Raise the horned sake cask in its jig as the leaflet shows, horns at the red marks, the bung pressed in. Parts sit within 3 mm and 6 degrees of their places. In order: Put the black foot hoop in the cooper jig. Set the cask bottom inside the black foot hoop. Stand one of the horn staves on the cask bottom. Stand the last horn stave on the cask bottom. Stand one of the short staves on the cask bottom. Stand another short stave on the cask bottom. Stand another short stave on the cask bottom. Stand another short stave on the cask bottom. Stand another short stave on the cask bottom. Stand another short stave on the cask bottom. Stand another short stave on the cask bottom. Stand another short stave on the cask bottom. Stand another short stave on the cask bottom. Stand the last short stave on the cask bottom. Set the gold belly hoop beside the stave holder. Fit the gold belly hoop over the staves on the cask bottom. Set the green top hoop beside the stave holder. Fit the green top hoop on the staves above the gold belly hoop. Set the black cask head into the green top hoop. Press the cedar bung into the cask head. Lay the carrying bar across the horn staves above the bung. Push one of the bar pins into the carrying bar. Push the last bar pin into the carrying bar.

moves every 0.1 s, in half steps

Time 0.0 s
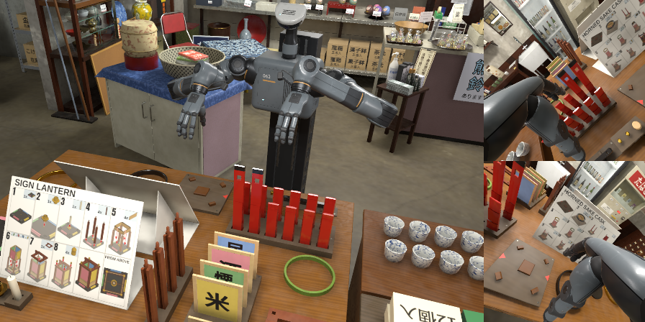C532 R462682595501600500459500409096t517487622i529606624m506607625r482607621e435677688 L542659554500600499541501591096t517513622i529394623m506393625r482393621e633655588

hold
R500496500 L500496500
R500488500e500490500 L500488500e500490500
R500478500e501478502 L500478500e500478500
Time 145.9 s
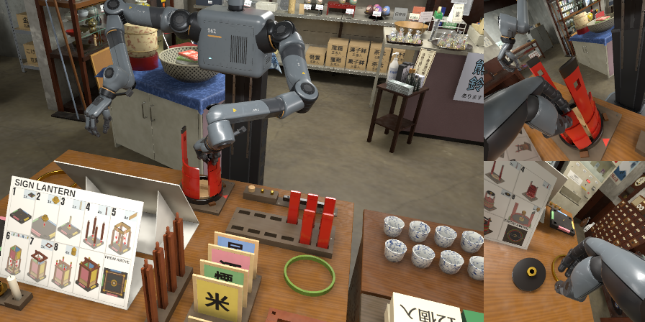C532 R370689598500600500435500424016t517530623i525564625m506563625r487540567e371596695 L479692556511596524570510429002t517463623i524445625m506445624r486457556e557638578

L498506509501498502500
L500504508
L503504510501500502500
L502504508
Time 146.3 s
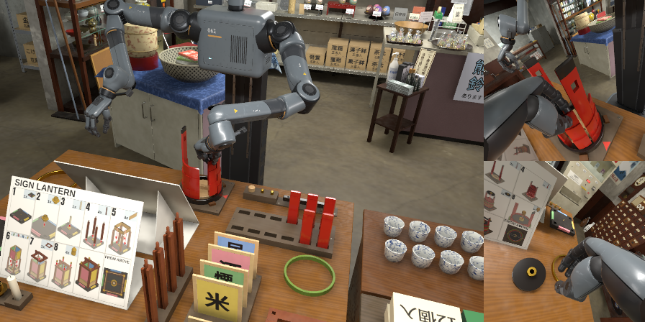C532 R370689598500600500435500424016t517530623i525564625m506563625r487540567e371596695 L479693558510596525570511430002t517463623i524445625m506445624r486457556e559639579

L504506507
L504508505
L501508504
L500510500
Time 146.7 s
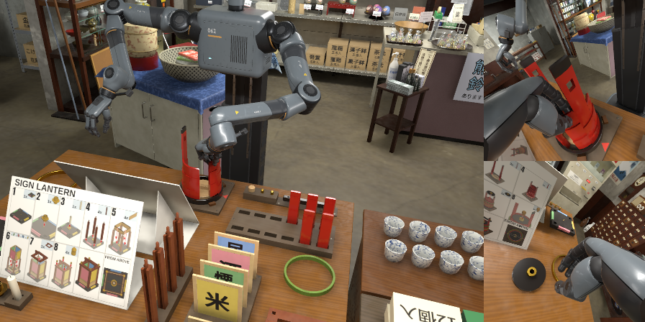C532 R370689598500600500435500424016t517530623i525564625m506563625r487540567e371596695 L480694559510596525570511430002t517463623i524445624m506445624r486457556e560640580

L500510500
L500510500
L500510500
L500512500
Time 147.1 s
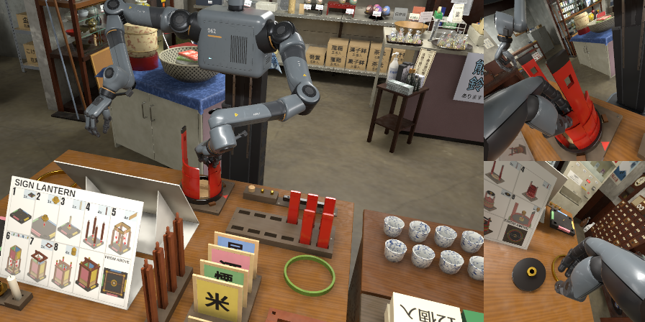C532 R370689598500600500435500424016t517530623i525564625m506563625r487540567e371596695 L480697559510596525570511430002t517463623i524445625m506445624r486457556e559641580

L500512500
L501510502
L501510502
L502510499
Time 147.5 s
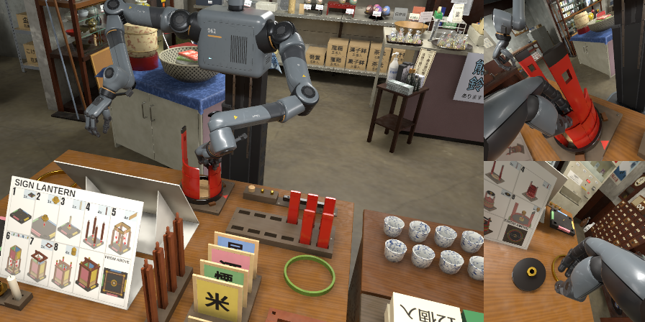C532 R370689598500600500435500424016t517530623i525564625m506563625r487540567e371596695 L480699559510596525570511430002t517463623i524445625m506445624r486457556e558642580

L502510499
L500508500
L500500500
hold
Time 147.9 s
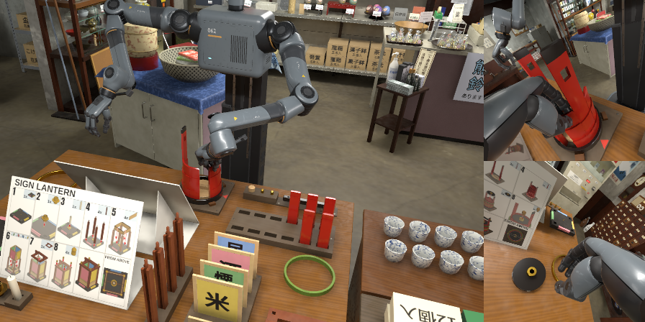C532 R370689599500600500435500424016t517530623i525564625m506563625r487540567e371596695 L480700559510596525570511430002t517463623i524445624m506445624r486457556e558642580

hold
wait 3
Lt503479492i499513495m500509496
Lt501493498i500504499m500503499
L501500502t500501500i500499500m500499500
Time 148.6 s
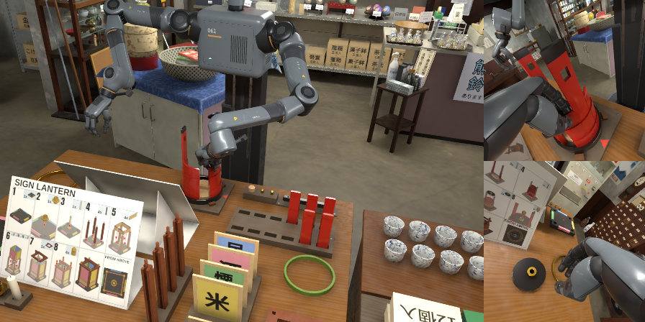C532 R370689598500600500435500424016t517530623i525564625m506563625r487540567e371596695 L480700559510596525570511430002t517464623i524445625m506445624r486457556e558642580

Lt500501500i500499500m500499500
Lt500502500i500498500m500498500
Lt500502500i500498500m500498500
Lt500504500i501494500m500495500r500501502
Lt500504500m500495500r500501505
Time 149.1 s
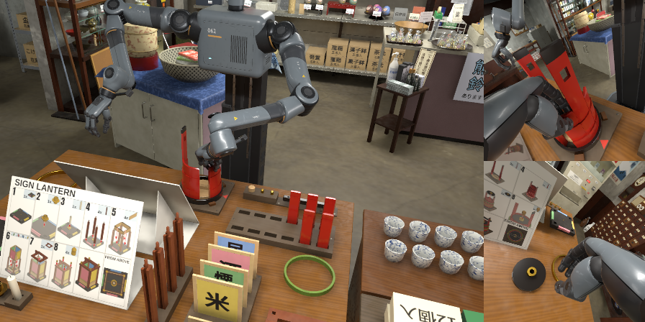C532 R370689598500600500435500424016t517530623i525564625m506563625r487540567e371596695 L480700559510596525570511430009t517467623i525441625m506441624r486457557e558642581

Lt500502500r500501505
Lr500501505
Lr500501505
Lr500501504
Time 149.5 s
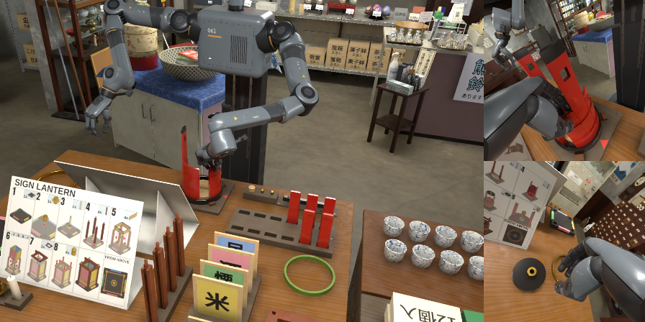C532 R370689598500600500435500424016t517530623i525564625m506563625r487540567e371596695 L480700559510596525570511430016t517469623i525437625m506438624r487459563e558642581

Lr500501503
hold
hold
L499490496r500500501
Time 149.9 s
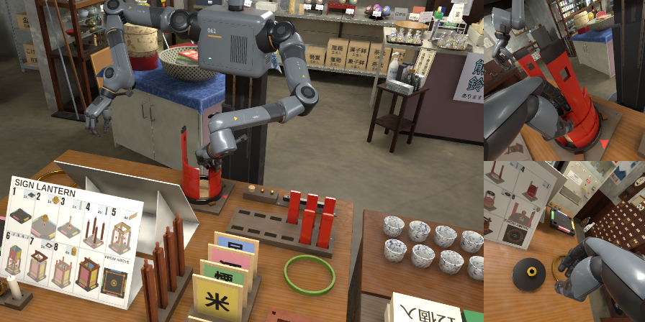C532 R370689598500600500435500424016t517530623i525564625m506563625r487540567e371596695 L480700559510596525570511430016t517469623i525437625m506437624r487460566e558642581

L498478494
L497458488
L497442480500496500500t500503501i500497500m500496501
L505434465496478501500
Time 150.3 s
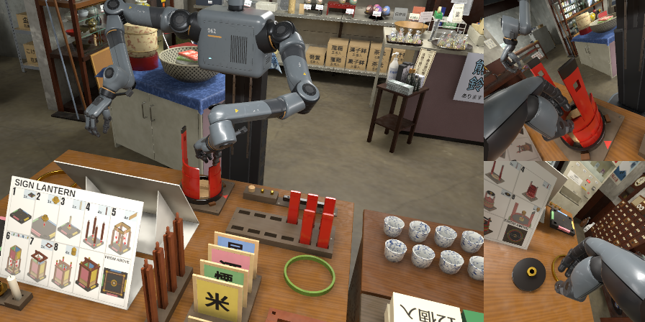C532 R370689598500600500435500424016t517530623i525564625m506563625r487540567e371596695 L479690555509597525572511432018t517471623i525436625m506436625r487460567e558639579

L518438453494456500500m500497500
L544448442489442499500
L567462434487436499500
L584474431487434499500e599472537
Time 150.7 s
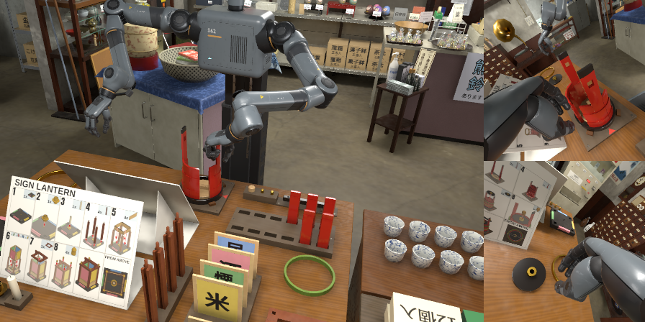C532 R370689598500600500435500424016t517530623i525564625m506563625r487540567e371596695 L489680542500598518595506469022t517472624i525434625m506434624r487460567e574635582

L593482431487434499500
L597490431488434501500
L600498433490434503500
L602502434492432502500
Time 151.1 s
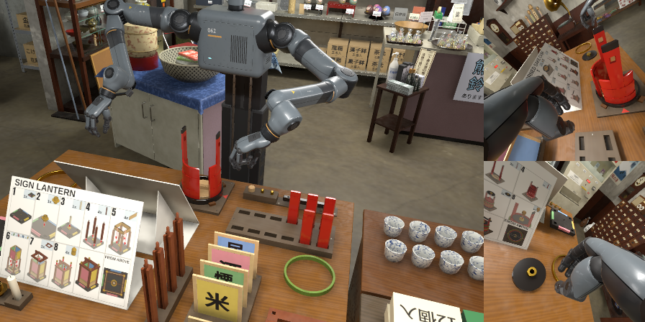C532 R370689598500600500435500424016t517530623i525564625m506563625r487540567e371596695 L511678526492599508598507518022t517472624i525434625m506434624r487460567e593629592

L605506436494432502500
L603510438496432501500e549466542
L602514441496434501500
L602518442498432501500
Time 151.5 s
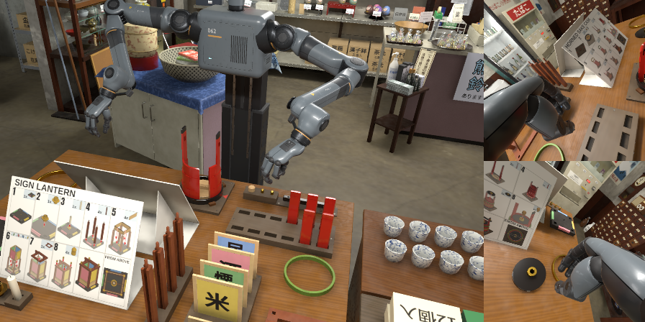C532 R370689598500600500435500424016t517530623i525564625m506563625r487540567e371596695 L533680513488599501577509563022t517472624i525434625m506434624r487460567e604622601

L603524444502432499500
L602532449502432499500
L599540452502434499500
L579548463501448498500
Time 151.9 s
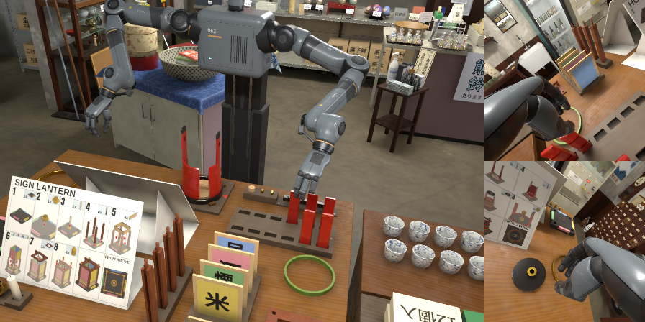C532 R370689598500600500435500424016t517530623i525564625m506563625r487540567e371596695 L554686502488599497538508592022t517472624i525434625m506434624r487460567e607622606

L558552476501466498500
L530546489501482498500
L510532497
L500516500
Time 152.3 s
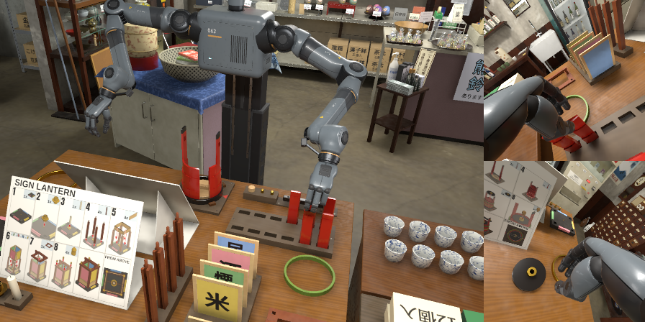C532 R370689598500600500435500424016t517530623i525564625m506563625r487540567e371596695 L560695499489599496527507596022t517472624i525434625m506434624r487460567e605628606

hold
L499502502
hold
hold
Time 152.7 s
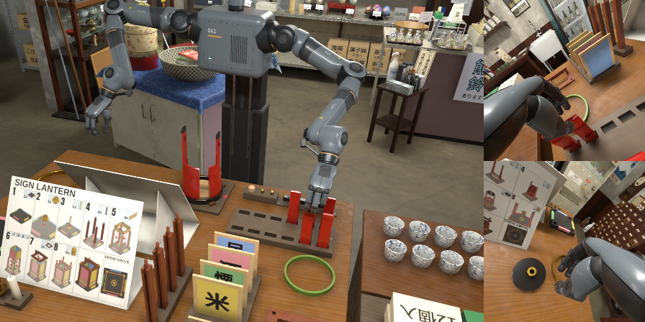C532 R370689598500600500435500424016t517530623i525564625m506563625r487540567e371596695 L560695500489599496527507596022t517472624i525434625m506434624r487460567e605628606

L500504500
L500510500
L500520500
L499526502
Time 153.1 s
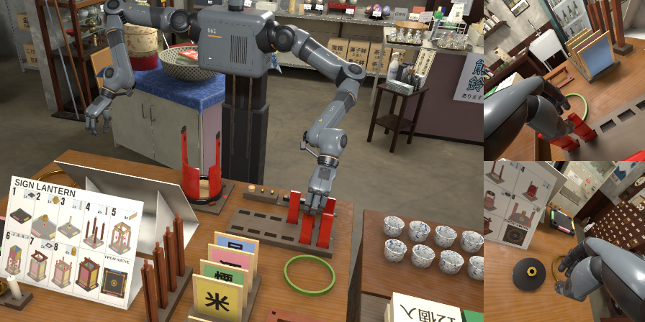C532 R370689598500600500435500424016t517530623i525564625m506563625r487540567e371596695 L559698500489599496527507596022t517472624i525434625m506434624r487460567e604630606

L501524502
L501516502
L498506501498502501500
L500502500
